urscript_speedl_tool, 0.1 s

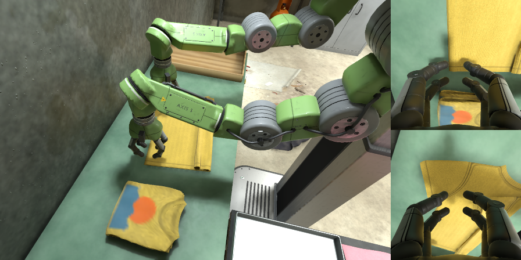R -83 579 663, 1 100 0, 90 -1 43, 27, tips 19 -21 146, 18 22 147, -18 21 147, -18 -21 146. L -112 595 415, 0 100 0, 100 0 -10, 27, tips 18 22 147, 18 -21 147, -18 -21 147, -18 21 147. Base. Camera 1455, 5 76 65, 100 -7 0

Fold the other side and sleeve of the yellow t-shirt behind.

speedl(in_tool([0.036, -0.080, 0.019, 0.00, 0.00, 0.00]), a=5) # right
rq_move(200) # right
set_thumb([0.000, 0.000, 0.000]) # right
set_index([0.000, 0.000, 0.000]) # right
set_middle([0.000, 0.000, 0.000]) # right
set_ring([0.000, 0.000, 0.000]) # right
speedl(in_tool([0.000, 0.004, 0.017, 0.00, 0.00, 0.00]), a=5) # left
rq_move(200) # left
set_thumb([0.000, 0.000, 0.000]) # left
set_index([0.000, 0.000, 0.000]) # left
set_middle([0.000, 0.000, 0.000]) # left
set_ring([0.000, 0.000, 0.000]) # left
set_base([0.000, 0.000, 0.00])
